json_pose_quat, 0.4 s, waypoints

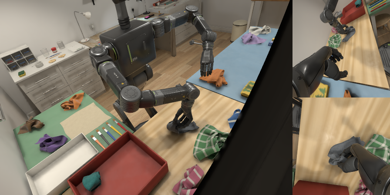R 407 -98 868, -27 -75 -60, 20 57 -80, 2, tips 17 42 123, 21 60 126, 4 58 124, -12 54 122, -28 56 109. L 341 280 977, 4 -6 -100, -47 88 -7, 44, tips 15 -17 124, 21 -77 126, 4 -77 125, -13 -77 122, -27 -79 110. Base. Camera 843 -561 1619, -63 44 -64, 68 72 -17
{"right": {"position": [0.407, -0.098, 0.868], "rotation": [0.078, -0.154, -0.883, 0.438], "gripper": 0.002, "thumb": [0.017, 0.042, 0.123], "index": [0.021, 0.060, 0.126], "middle": [0.004, 0.058, 0.124], "ring": [-0.012, 0.054, 0.122], "little": [-0.028, 0.056, 0.109]}, "left": {"position": [0.341, 0.280, 0.977], "rotation": [0.010, -0.242, 0.970, -0.035], "gripper": 0.044, "thumb": [0.015, -0.017, 0.124], "index": [0.021, -0.077, 0.126], "middle": [0.004, -0.077, 0.125], "ring": [-0.013, -0.077, 0.122], "little": [-0.027, -0.079, 0.110]}, "base": [0.000, 0.000, 0.000]}

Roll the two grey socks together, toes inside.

{"right": {"position": [0.409, -0.095, 0.868], "rotation": [0.086, -0.169, -0.872, 0.452], "gripper": 0.000, "thumb": [0.017, 0.055, 0.117], "index": [0.020, 0.048, 0.122], "middle": [0.004, 0.055, 0.123], "ring": [-0.012, 0.055, 0.122]}, "left": {"gripper": 0.045, "index": [0.021, -0.077, 0.125]}}
